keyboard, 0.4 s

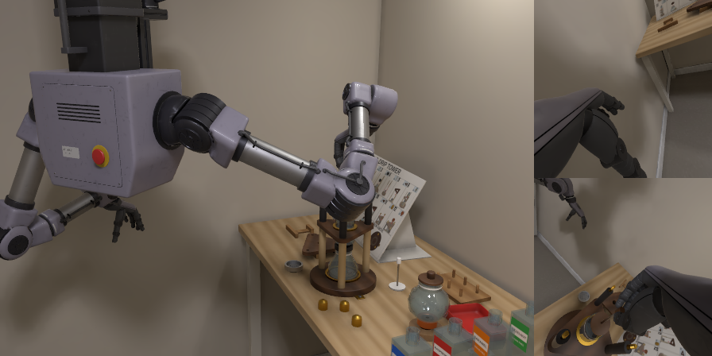R 218 360 1357, 0 100 0, -53 1 85, 6, tips 15 37 123, 21 58 125, 5 57 125, -12 43 56, -28 40 51. L -470 626 1558, 1 100 0, -47 0 -88, 96, tips 15 12 123, 26 -105 124, 5 -106 125, -16 -106 122, -40 -102 103. Base. Camera 706, 0 27 96, 100 1 0

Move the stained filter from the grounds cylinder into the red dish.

R> r8 e3 x6
